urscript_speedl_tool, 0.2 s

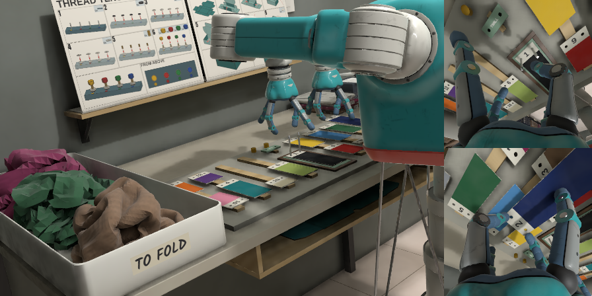R 257 363 1484, 0 100 1, -76 0 -65, 42, tips 0 -28 123, 76 0 122, 0 27 123, -76 0 121. L 119 351 1366, 0 100 1, 77 -1 64, 57, tips 0 36 124, 90 0 114, 0 -35 123, -92 0 113. Base. Camera 456, -4 27 96, 99 13 0

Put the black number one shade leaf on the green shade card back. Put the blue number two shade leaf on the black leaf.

speedl(in_tool([0.001, 0.235, -0.036, 0.01, 0.00, -0.04]), a=5) # right
rq_move(201) # right
set_thumb([0.000, 0.000, 0.000]) # right
set_index([0.000, 0.000, 0.000]) # right
set_middle([0.000, 0.000, 0.000]) # right
set_ring([0.000, 0.000, 0.000]) # right
speedl(in_tool([-0.013, -0.215, 0.010, 0.00, 0.00, 0.00]), a=5) # left
rq_move(138) # left
set_thumb([0.000, 0.000, 0.000]) # left
set_index([0.000, 0.000, 0.000]) # left
set_middle([0.000, 0.000, 0.000]) # left
set_ring([-0.001, 0.000, -0.005]) # left
set_base([0.000, 0.000, 0.00])
